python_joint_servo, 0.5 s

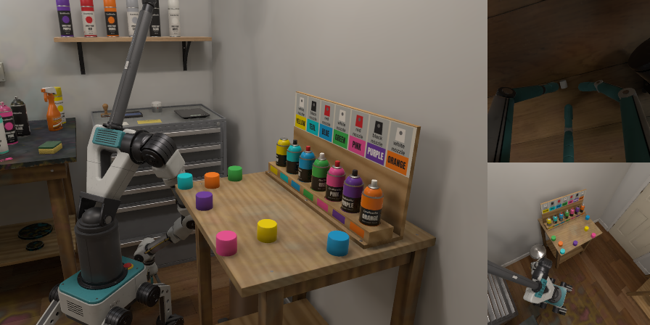R joints 57 8 -121 72 24 -53 12, 329 50 46, 0 0 -100, -9 100 0, 40, tips 0 -27 200, 22 13 200, -23 13 200. Torso joints 43. Base. Camera -934 -1123 1364, 84 43 -33, 45 -89 1
arm.servo_j([0.991, 0.142, -2.110, 1.253, 0.426, -0.924, 0.215])
arm.gripper.move(0.040)
arm.move_thumb(0.000, -0.027, 0.200)
arm.move_index(0.022, 0.013, 0.200)
arm.move_middle(-0.023, 0.013, 0.200)
torso.move(0.043)
base.move(0.000, 0.000, 0.000)

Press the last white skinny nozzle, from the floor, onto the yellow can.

arm.servo_j([0.963, 0.171, -2.119, 1.244, 0.382, -0.897, 0.233])
